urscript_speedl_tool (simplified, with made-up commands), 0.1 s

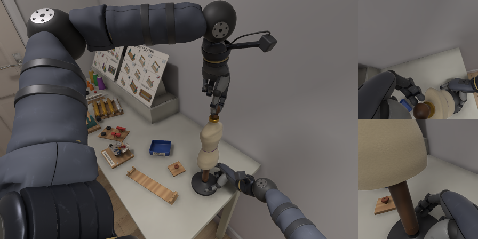R 109 613 417, -75 66 4, -2 -9 100, 66, tips 19 6 124, 24 87 125, 8 87 125, -10 41 64, -21 39 58. L 103 275 418, -14 94 -31, -39 -34 -85, 31, tips 15 -24 124, 23 -69 126, 7 -70 125, -10 -41 66, -22 -39 59. Base. Head 45 37. Camera 1438, 0 60 80, 100 0 0

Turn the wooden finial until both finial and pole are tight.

right: speedl(in_tool([0.000, 0.000, 0.000, 0.00, 0.00, 0.00]), a=5)
right: rq_move(85)
right: set_thumb([0.000, 0.000, 0.000])
right: set_index([0.000, 0.000, 0.000])
right: set_middle([0.000, 0.000, 0.000])
right: set_ring([0.000, 0.000, 0.000])
right: set_little([0.000, 0.000, 0.000])
left: speedl(in_tool([-0.004, 0.004, 0.003, 0.00, 0.78, -2.11]), a=5)
left: rq_move(171)
left: set_thumb([0.000, 0.000, 0.000])
left: set_index([0.000, 0.000, 0.000])
left: set_middle([0.000, 0.000, 0.000])
left: set_ring([0.000, 0.000, 0.000])
left: set_little([0.000, 0.000, 0.000])
set_base([0.000, 0.000, 0.00])
set_head([0.00, 0.00])
